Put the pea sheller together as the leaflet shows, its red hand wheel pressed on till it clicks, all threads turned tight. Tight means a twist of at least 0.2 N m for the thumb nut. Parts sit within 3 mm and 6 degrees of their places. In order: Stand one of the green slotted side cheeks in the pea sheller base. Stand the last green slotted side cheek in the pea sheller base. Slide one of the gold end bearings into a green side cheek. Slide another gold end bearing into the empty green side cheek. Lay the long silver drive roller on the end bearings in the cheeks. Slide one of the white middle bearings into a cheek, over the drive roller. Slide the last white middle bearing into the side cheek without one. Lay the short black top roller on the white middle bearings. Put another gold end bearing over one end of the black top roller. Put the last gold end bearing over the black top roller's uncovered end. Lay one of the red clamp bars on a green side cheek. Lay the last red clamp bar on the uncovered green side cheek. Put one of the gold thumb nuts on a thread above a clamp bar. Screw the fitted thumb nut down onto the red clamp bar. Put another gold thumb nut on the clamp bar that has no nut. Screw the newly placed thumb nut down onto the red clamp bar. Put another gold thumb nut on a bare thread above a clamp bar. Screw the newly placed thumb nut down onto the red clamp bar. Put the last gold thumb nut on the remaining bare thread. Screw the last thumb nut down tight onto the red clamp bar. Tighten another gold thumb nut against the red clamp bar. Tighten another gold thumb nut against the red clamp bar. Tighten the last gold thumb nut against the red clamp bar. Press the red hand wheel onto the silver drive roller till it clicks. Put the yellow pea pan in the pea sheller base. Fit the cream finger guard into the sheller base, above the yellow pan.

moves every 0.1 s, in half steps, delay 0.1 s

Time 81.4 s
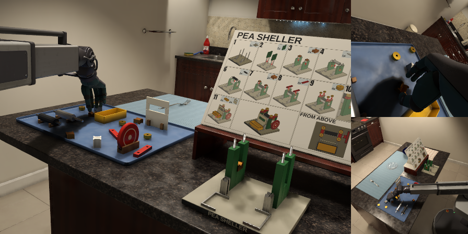C518 R429589547510599498505501600037t515522621i521574623m504574623r487575620l472576607e422537495

R502522500
R502512500
hold
R502500498
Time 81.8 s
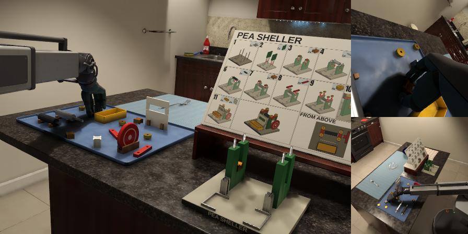C518 R429593547510599498505501600037t515522621i521574623m504574623r487575620l472576607e422541495

hold
Rm500499500r500498500l500493501
Rt500504500i500497500m500495500r500494500l500490501
hold
Rm500495500r500494500l501497500
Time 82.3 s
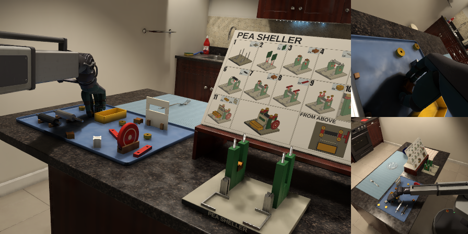C518 R429593547510599498505501600034t515523621i521573623m504571623r487571620l472569608e422541495

Rt500503500i500497500m500495500r500494500
Rt500503500i500497500m500495500r500494500l500498500
Rt500504500i500497500m500495500r500494500l500500499
Rt500504500i500496500m500495500r500494500
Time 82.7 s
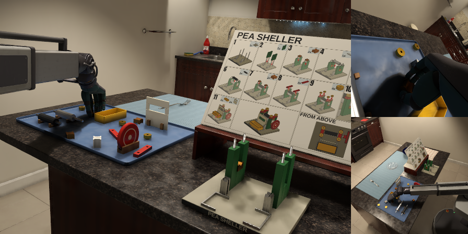C518 R429593547510599498505501600027t515526622i521571623m504565623r487564620l472566608e422541495

Rt500504500i500496500m500501500r500494500l500498500
Rt500505500i500496500m500502500r500494500l500496500
Rt500505500i500496500r500494500
Rt500501500i500496500r500495500l500496500
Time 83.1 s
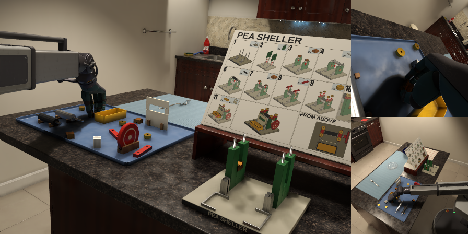C518 R429593547510599498505501600023t515528622i521566623m504565623r487556620l472564608e422541495

Ri500496500
Rt500507498i500498499m500498499r500506500l500499500
Rt502518494i500493498m500495498
Rt503528489i499488497m500493498
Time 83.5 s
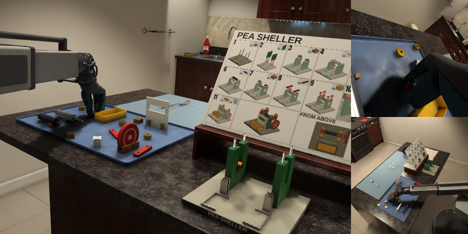C518 R429593547510599498505501600021t515529622i521564623m504564623r487556620l472561608e422541495

Rt504529487i499485495m501492497
Rt503527488i499484495
Rt503526489i499482495m501490496l500499500
Rt503525489
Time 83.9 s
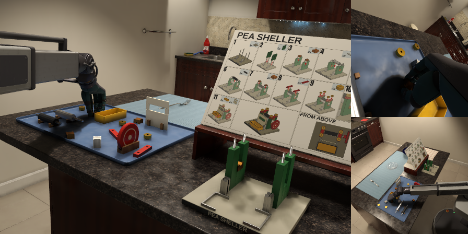C518 R429593547510599498505501600017t515533621i521565623m504564623r487559620l472561608e422541495

hold
Rr500505500l500508500
Ri500483495r501505500l500510500
Rr501505499l500511500
Rr501505499l501510499
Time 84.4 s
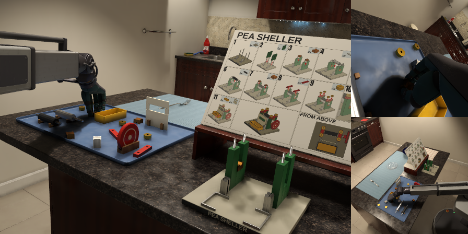C518 R429593547510599498505501600017t515532621i521565623m504564623r488563620l472567608e422541495

Ri499485496r500506500
Rr500508501l501505499
Rr499509501l501501500
Rr499508500
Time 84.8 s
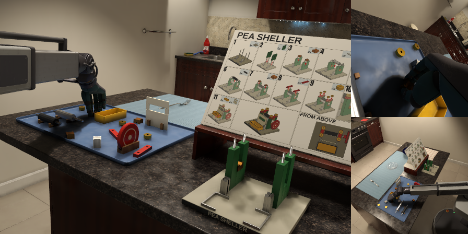C518 R429593547510599498505501600017t515532621i521565623m504564623r488570620l473577607e422541495

hold
hold
R506478498500506500500
R511454491500512502500
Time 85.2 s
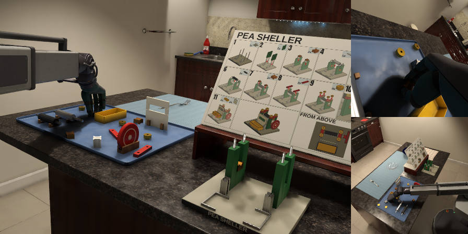C518 R429593547510599498505501600017t515533621i521565623m504564623r487578620l474577607e422541495

R528434472502524502500
R546428452504534502500
R561432435506538502500
R571442428504538500500
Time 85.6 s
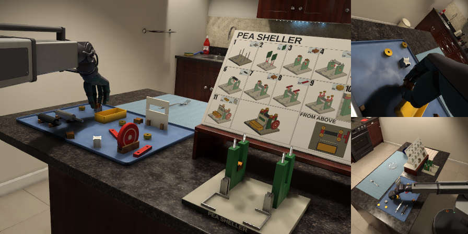C518 R434582542509600498520500598017t515533621i520565623m504564623r487578620l474577607e423531490

R574452424504536500500
R578458420504534500500
R580462418502534500500
R580466418502534500500
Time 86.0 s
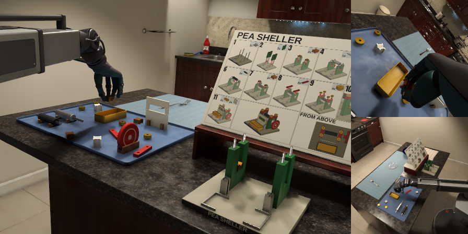C518 R449571526508600500545496589017t515533621i520565623m504564623r487578620l474577607e429523475

R580468418502534500500
R582470417502532498500
R582474415502532498500
R582474415504532498500
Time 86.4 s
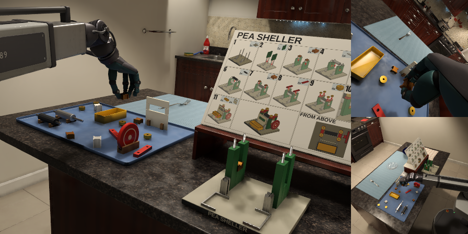C518 R465564509508600501565494576017t515533621i520565623m504564623r487578620l474577607e437518462

R582476415502532498500
R584478415502532498500
R584480415502532498500
R584480413502532498500
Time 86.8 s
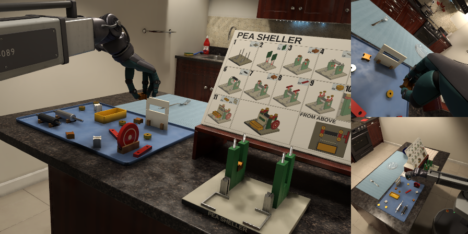C518 R481560492509600501580492559017t515533621i520565623m504564623r487578620l474577607e446515449

R584482415502530498500
R582484415502530498500
R584486415502532496500
R584486415502532496500
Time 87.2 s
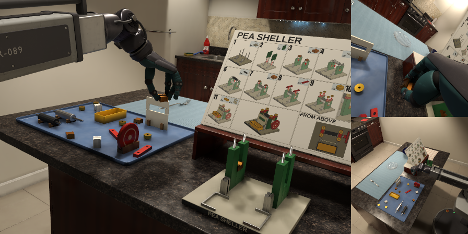C518 R498556474510599502591490540017t515533621i520565623m504564623r487578620l474577607e456512438

R584488413502532496500
R584488413500532498500
R584490415500532496500
R584490415502534496500
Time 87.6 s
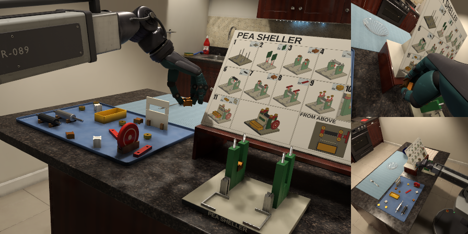C518 R514553457512599501598488518017t515533621i520565623m504564623r487578620l474577607e466511429

R584494413502534496500
R584494413500534496500
R584496413500534496500
R584498415500534496500
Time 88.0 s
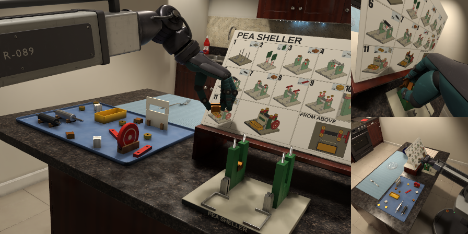C518 R531551439514599499599485495017t516533621i520565623m504564623r487578620l474577607e478510421

R586502415500536496500
R584506415500536496500
R582510415500538494500
R578516422500540494500
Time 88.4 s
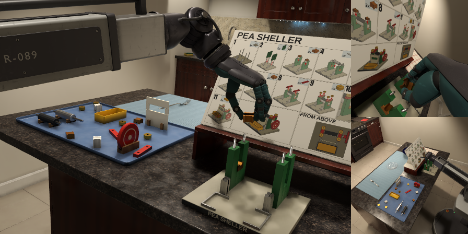C518 R548551422516599496594484470017t516533621i520565623m504564623r487578620l474577607e492510414

R567526433498542494500
R554536446498540496500
R534544469498528496500
R517546487500514498500
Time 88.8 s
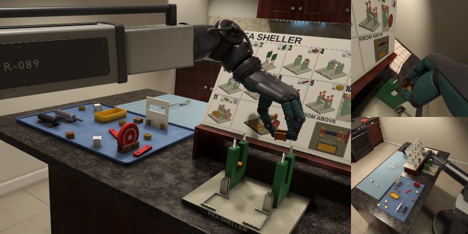C518 R561556407517598491581481445017t516533621i520565623m504564623r487578620l474577607e507515411

R506530498500506498500
hold
hold
hold
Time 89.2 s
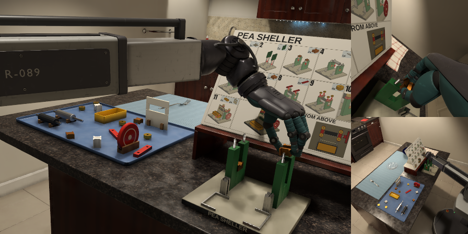C518 R564563405518598490577479439017t516533621i520565623m504564623r487578620l474577607e509521412

hold
R500500500
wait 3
R500500502496494500500
R498500504492490499500
R496502504490488497500
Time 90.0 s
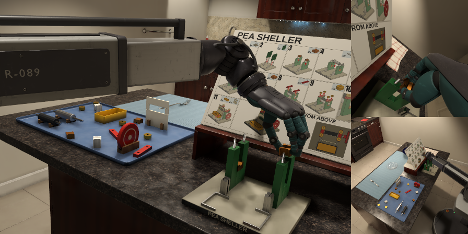C518 R563563405518598489578479441017t516533621i520565623m504564623r487578620l474577607e509521412

R498502502492488495500
R500504500
R500506500
R500506502
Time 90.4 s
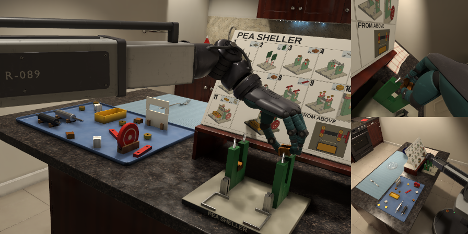C518 R563563406522596485581473448017t516533621i520565623m504564623r487578620l474577607e506523412

R500504502
R502502500
R502502500
R502504500
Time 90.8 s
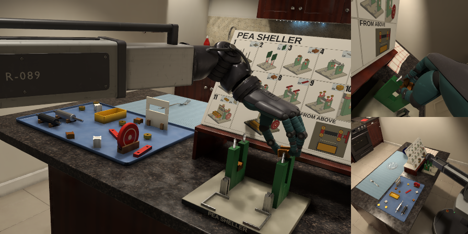C518 R563564406522596485581473448017t516533621i520565623m504564623r487578620l474577607e506524412

R502506500
R502504498
R502502496
R502502494
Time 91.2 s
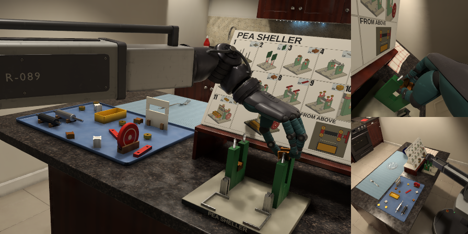C518 R563565406522596485581473448017t516533621i520565623m504564623r487578620l474577607e506525412

R504502494500500502500
R506502496501500514500
R508502497502500526500
R510504499504500532500
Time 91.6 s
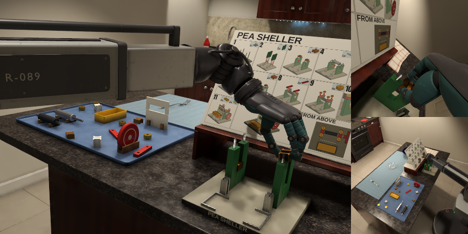C518 R563565405518597485582477448017t516533621i520565623m504564623r487578620l474577607e507524411

R510506501504500532500
R506506502502500520500
R502506504
hold
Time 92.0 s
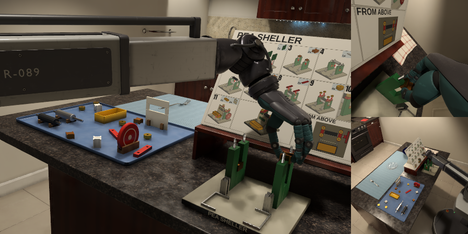C518 R564567405499599487585494448017t516533621i520565623m504564623r487578620l474577607e517520411

R500502502
hold
hold
R502516500
R502532500
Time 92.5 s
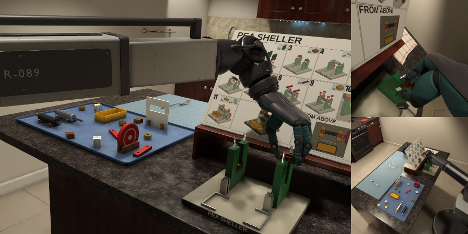C518 R564567405499599487585494448017t516533621i520565623m504564623r487578620l474577607e517520411

R500542502
R500544502
R500542502
R500536500
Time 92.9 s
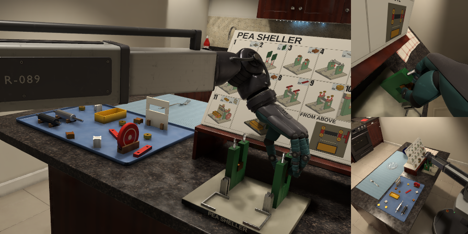C518 R564575405499599487585494448017t516533621i520566623m504565623r487578620l474577607e517527411

R500522500
hold
hold
hold
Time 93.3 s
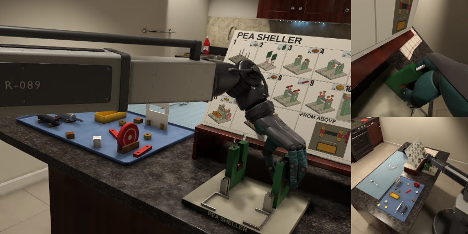C518 R564580405499599487585494448017t516533621i520566623m504565623r487578620l474577607e517531411

R500502502t501513495i500492498m500495498r500501500l500501500
Rt499500500i500499500m500499500r500499500l500499500
Rt500499500i500501500m500501500r500501500l500501500
R502498500t500499500
Rt500499500r500502500l500502500
